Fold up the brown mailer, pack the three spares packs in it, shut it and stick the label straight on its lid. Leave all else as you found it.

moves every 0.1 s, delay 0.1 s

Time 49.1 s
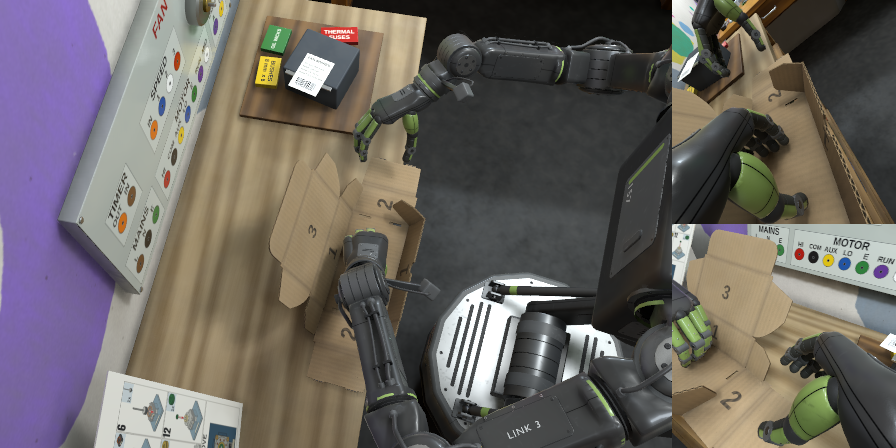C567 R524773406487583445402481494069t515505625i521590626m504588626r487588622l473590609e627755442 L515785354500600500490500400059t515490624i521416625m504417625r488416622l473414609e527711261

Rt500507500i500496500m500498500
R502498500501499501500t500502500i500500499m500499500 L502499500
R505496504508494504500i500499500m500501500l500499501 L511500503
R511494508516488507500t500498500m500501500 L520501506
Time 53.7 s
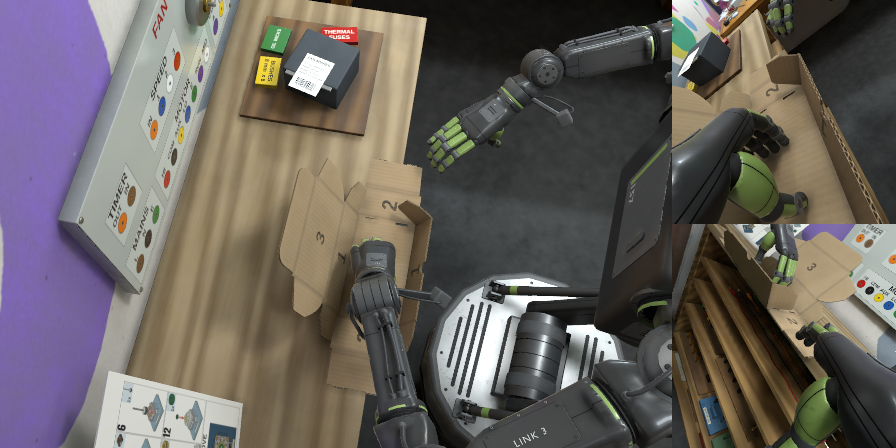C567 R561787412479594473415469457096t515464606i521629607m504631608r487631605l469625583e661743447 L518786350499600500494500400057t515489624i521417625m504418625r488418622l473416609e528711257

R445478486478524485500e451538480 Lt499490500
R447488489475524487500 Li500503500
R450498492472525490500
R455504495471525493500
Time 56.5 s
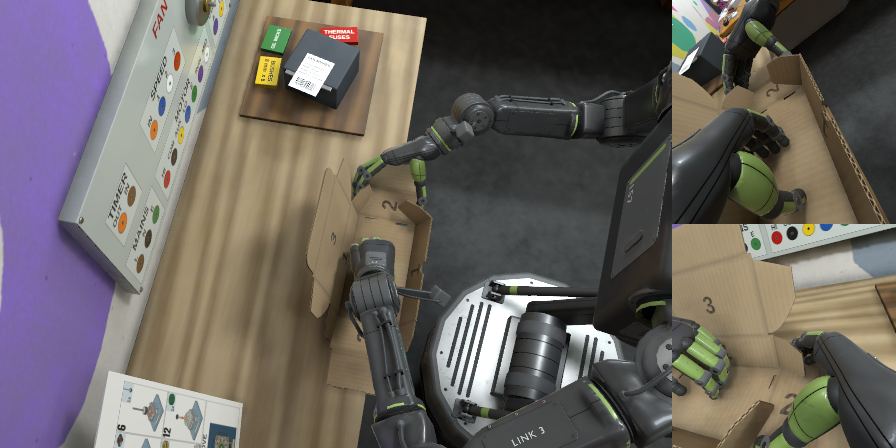C567 R526782386476560424403491524096t515493622i521609621m504611621r488610620l472607600e636767421 L518786351499600500494500400052t515486625i521418625m504419625r488418622l473416609e528711258

Rt500503501i500496502m500497501r500497501l500498502 Lt501505500
R500499498t500499500i500498501m500498501l500498502
R500499498t501502500i500497501r500498501
Ri500497501m500499500 Lt501506501m499495501
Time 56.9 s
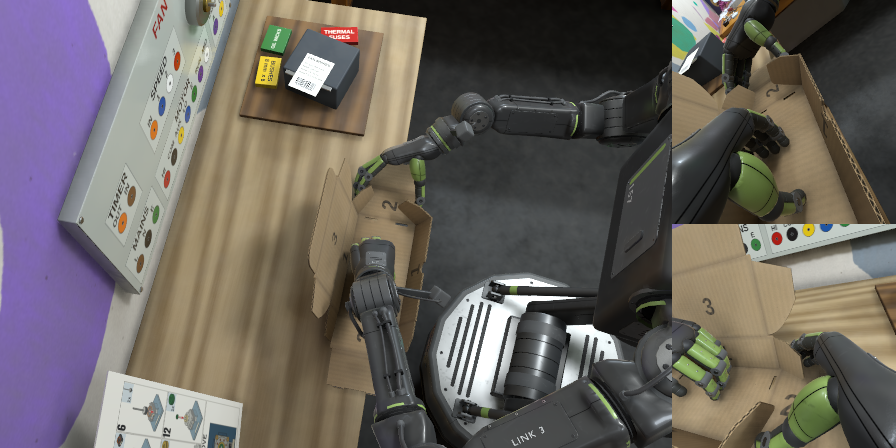C567 R526782386476560424403491524096t515494623i521607622m504608623r488607621l472605602e636767421 L518786351499600500494500400052t515486624i521418625m504419625r488418622l473416609e528711258

Rt500504501i500496502m500498501r500499500
Rt500506502i500491504m500490502r500495500l500497502
Rt500510504i500488505r500491500l500494503 Lt502507500m500495501
hold
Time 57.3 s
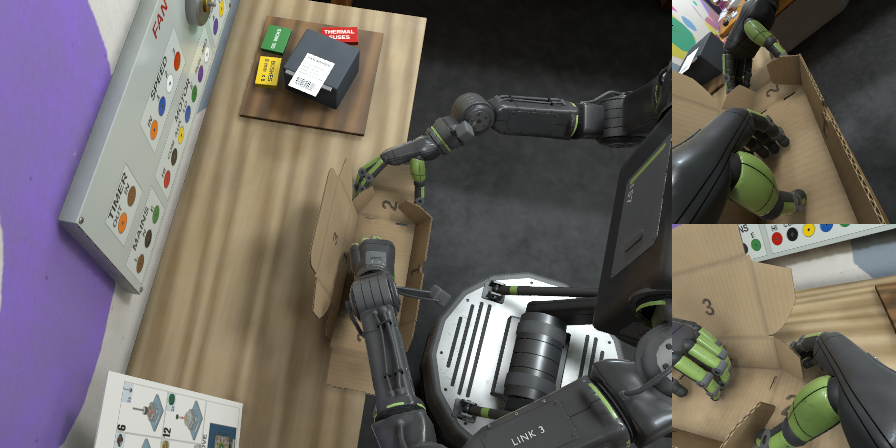C567 R526782386475560424403491524088t515500625i520604624m504602625r488603621l472602603e636767421 L518786351499600500494500400053t515487625i521418625m503418625r488418622l473416609e528711258

Rm500498501
R500499498t500506500i501492501m500496500r500496500l500496502 Lt501507500
hold
R500499497 Lt501508500
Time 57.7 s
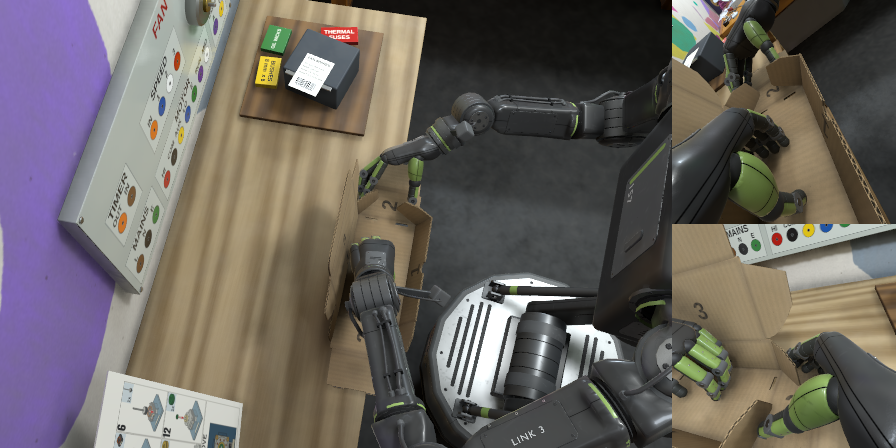C567 R526782386475560424403491524073t515508627i520596627m504596625r488596621l472596606e636767421 L518786351499600500494500400054t515487624i521419625m504418625r488418622l473416609e528711258

Rm500499500r500498500 Lt501508501
R500498497t500494499i500499500r500498500l500499501
R500498497 Lm500495502
R500498496r500499500
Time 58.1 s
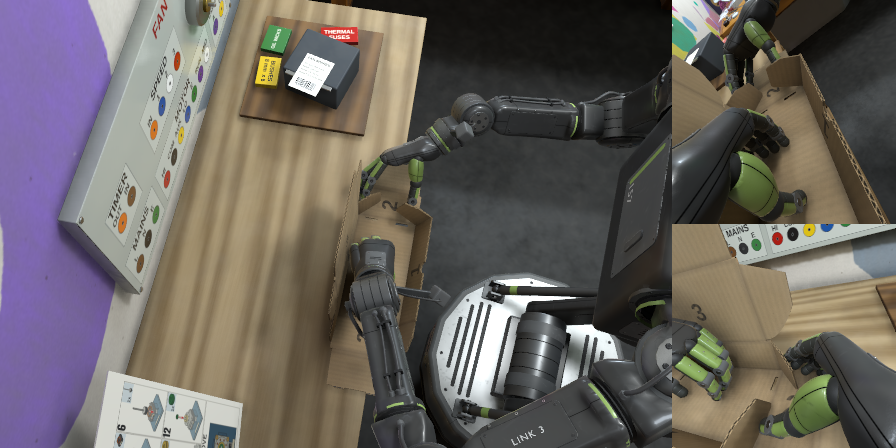C567 R525781386476560424403492524073t515507626i520596626m504594625r488593621l472594607e636767420 L518786351499600500494500400054t515487625i521419625m504418625r488418622l473416609e528711258

R500499496i501497500r500499500 Lt501509500
R500499495t501500500l500501500
R500499495 Lm500495501
R500499495r500499500
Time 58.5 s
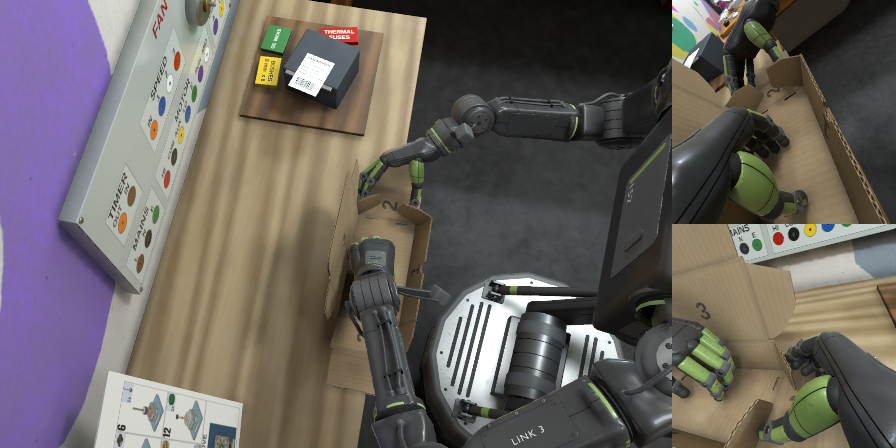C567 R525781385475560424403492525076t515504626i520595626m504594625r488592621l472593608e636767420 L518786351499600500494500400054t515488625i521419625m504418626r488418622l473416609e528711258

R499499494m500499500
R499499492t501501500l500499500
R499499489t501502500i501497500
R498499484t501504500i501496500m500499500
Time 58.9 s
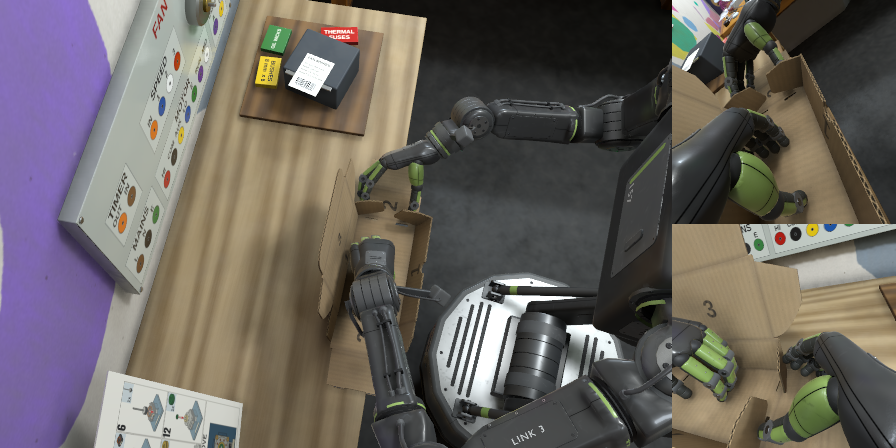C567 R525781383475560424403491525075t514504626i520595626m504594625r488591621l472592608e635768418 L518786351499600500494500400055t515488625i521419625m504418625r488418622l473416609e528711258

R496499476t501505500i501495501m500498500r500499500
R494498470t501506500i502493501m500497500r500498500l500499501 Lt500506500m500495501
R495498473t501506499i501494500m500497500r500497500 Lt500497500i500502500m500499500
R496499483t501506499i501495500m500496500l500498501 Lt500491500i500505500m500502500
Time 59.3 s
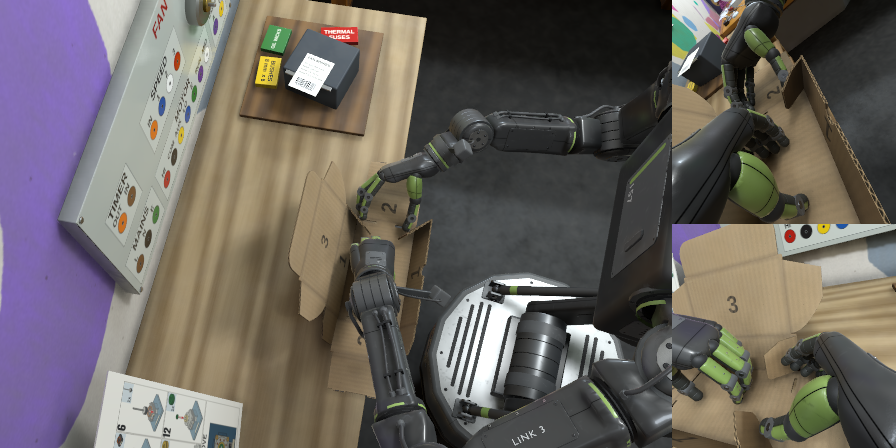C567 R523781374475560424403491524064t515511626i521589626m504591625r488590621l472592608e633770412 L518786351499600500494500400058t516491625i521419625m504419625r488418622l473416609e528711258

R499500494t501507499i500494500m500494500 Lt500486499i500506500m500503500
R501499506i500494499m500495500 Lt500488499
R504498521t500499500i500498499m500498500e505497512 Lt500490500i500503500
R506497534t499494500i500502500 Lt500494500i500501500m500501500
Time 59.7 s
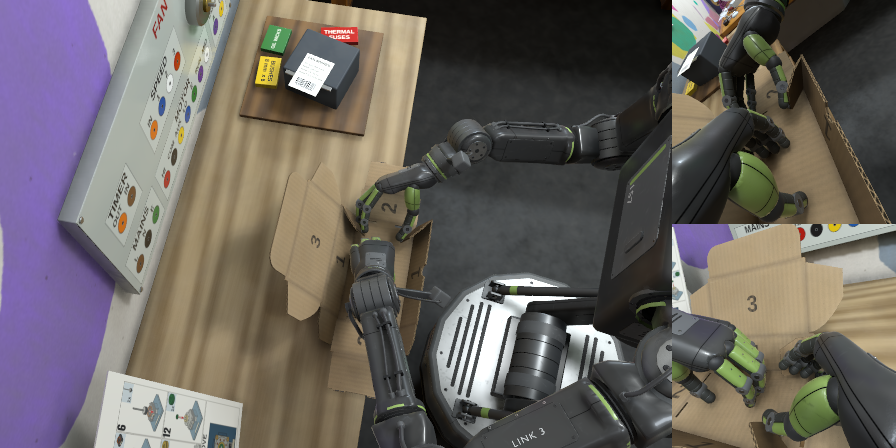C567 R523780373476560424403491524049t516519625i521581626m504585625r488588621l472590609e633769413 L518786350499600500494500400052t515487624i521421625m504419625r488418622l473416609e528711258

R508495539501500500500t499493500i500504500m500501500 Lt500496500
R508491541505497500500t500494500 Lt500498500i500499500
R509484540517488502500t500492500i500503500m500502500 Lm500499500
R510478537529480505500t500494500i500503500 Lt500499500
